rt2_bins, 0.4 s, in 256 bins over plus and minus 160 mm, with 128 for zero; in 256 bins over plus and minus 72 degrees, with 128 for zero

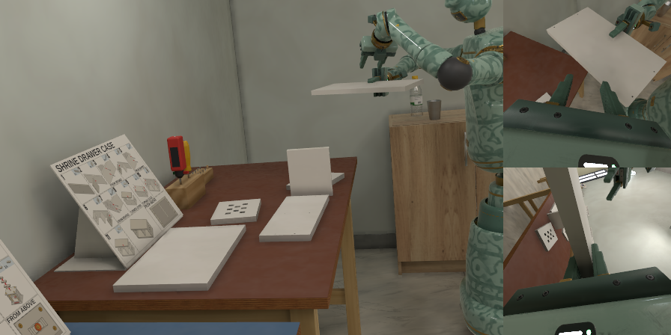R 488 -46 1082, 34 94 -1, 0 2 100, 17. L 478 194 1173, 32 -72 -62, -95 -30 -14, 50. Base. Camera 415 2279 1297, 23 -95 -21, -97 -22 -11

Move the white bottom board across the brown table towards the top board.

0 122 123 62 128 128 150 254 126 114 75 96 169 137 139 128 128 128
